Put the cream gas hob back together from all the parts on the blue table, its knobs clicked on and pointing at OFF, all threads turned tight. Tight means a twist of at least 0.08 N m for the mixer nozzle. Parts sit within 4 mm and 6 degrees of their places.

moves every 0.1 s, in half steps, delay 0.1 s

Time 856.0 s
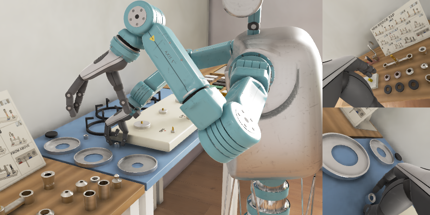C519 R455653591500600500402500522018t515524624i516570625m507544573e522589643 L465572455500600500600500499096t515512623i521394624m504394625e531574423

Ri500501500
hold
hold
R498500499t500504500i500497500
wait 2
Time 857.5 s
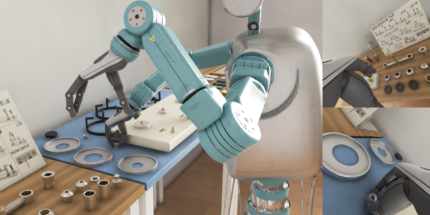C519 R455653590500600500402500522007t515532624i515563626m507544574e522589643 L465572455500600500600500499096t515512623i521394624m504394625e531574423

R500494500i501495498m500500497
R500484500500498500500t501507498i501493498m500500497
R503472503500494500500m500500497
R508458507500486500500m500500497e505468525
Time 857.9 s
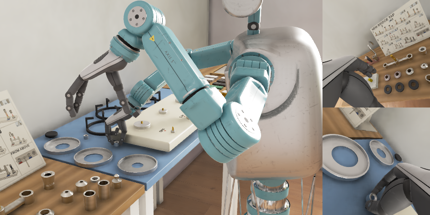C519 R455651590500600500402500521005t516532624i516562625m507544571e522588643 L465572455500600500600500499096t515512623i521394624m504394625e531574423

R511440512500480500500m500500497e510458538
R517436517500468500500m500500497e520458550
R526446525500454500500e532464560
R533462532500440500500m500500497e544468568
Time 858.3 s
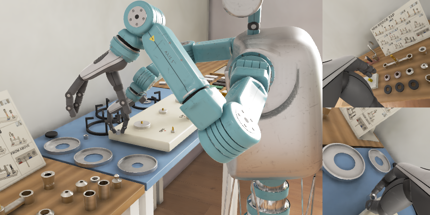C519 R458640593500600500400500502005t516533624i516562625m507544567e524581650 L465572455500600500600500499096t515512623i521394624m504394625e531574423

R539474537498430499500e553468570
R541482541498424499500
R543484542500422500500
R543486542500424500500
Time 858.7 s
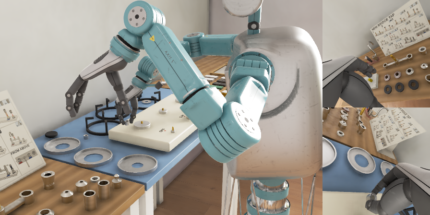C519 R466634601500600500412500453005t516533624i516562625m507544565e535574664 L465572455500600500600500499096t515512623i521394624m504394625e531574423

R543490542498424499500
R538494539498428499500
R535500533498436499500
R527504526498448499500
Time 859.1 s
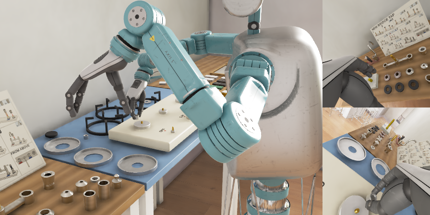C519 R475632610499600500447500415005t516533624i516562625m507544565e543573672 L465572455500600500600500499096t515512623i521394624m504394625e531574423

R520502520500460500500
R514502512501474498500
R506502505
hold
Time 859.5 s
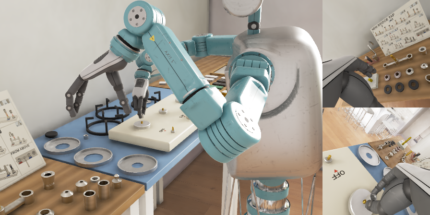C519 R479633613500600500470500405005t516533624i516562625m507544565e544576672 L465572455500600500600500499096t515512623i521394624m504394625e531574423

R500500500
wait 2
R500510500
R498518499502500501500
R498520499
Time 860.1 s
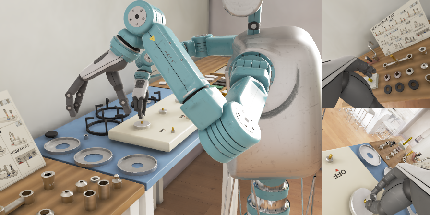C519 R479634613500600500470500405005t516533624i516562625m507544565e544577672 L465572455500600500600500499096t515512623i521394624m504394625e531574423

R500516500
R500514500
R500512500
hold
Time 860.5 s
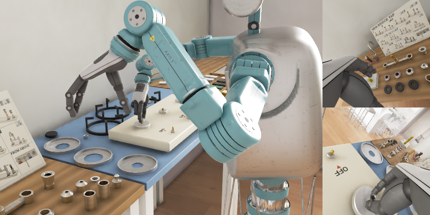C519 R479637613500600500470500405005t516533624i516562625m507544565e544578672 L465572455500600500600500499096t515512623i521394624m504394625e531574423

hold
hold
R500500500500514500500e509490508
R500500500500530500500
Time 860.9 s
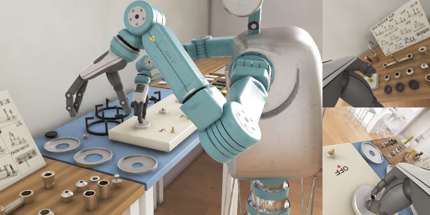C519 R478638613500600500469500405005t516533624i516562625m507544565e544579671 L465572455500600500600500499096t515512623i521394624m504394625e531574423

R502502501500550500500
R500502503500568500500
R502502501500576500500
R503500500500578500500e518510510
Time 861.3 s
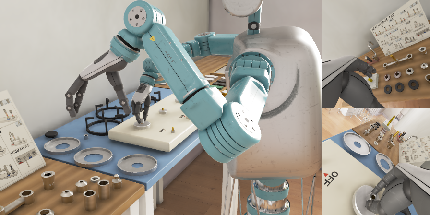C519 R479638613500600501435501424005t516533624i516563625m507544565e548575675 L465572455500600500600500499096t515512623i521394624m504394625e531574423

R500500500500578500500e514546502
R499502502500586500500e504560490
R499500502500598500500
R499500502500608500500
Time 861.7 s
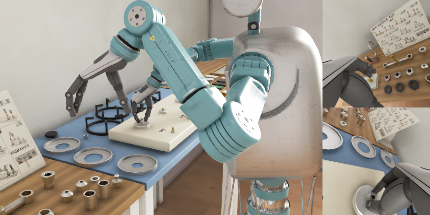C519 R479638613501600501404501474005t515533624i516563625m507544565e550582675 L465572455500600500600500499096t515512623i521394624m504394625e531574423

R499500502500610500500
R499500502500590503500
R499500502502548501500
hold
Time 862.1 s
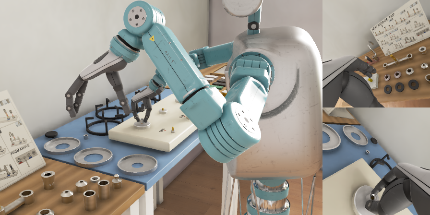C519 R478638613500600500408500540006t516532624i516562625m507544565e541590666 L465572455500600500600500499096t515512623i521394624m504394625e531574423

hold
R505502497t500505499i500496499
R511506494t500502500i500498500e499498502
R517506493500500500500t500499500i500500499
